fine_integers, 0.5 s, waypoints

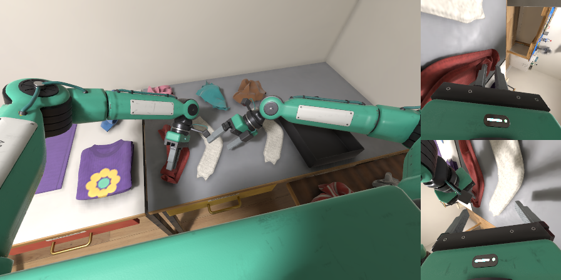R 481 -132 881, -2 74 -67, 11 -67 -74, 109. L 450 54 837, -69 41 -60, -52 31 80, 19. Base. Head -12 54. Camera 127 -17 1412, 57 -12 -81, -21 -98 0
48058,-13184,88102,-23058,-1344,-366,10887,45032,5448,83734,12246,-21498,-10719,1881,0,0,0,-2114,9416

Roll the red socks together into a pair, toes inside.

48065,-13202,88094,-23062,-1343,-368,10887,46937,4331,85671,12769,-22382,-9622,2881,11,1,0,-2116,9415
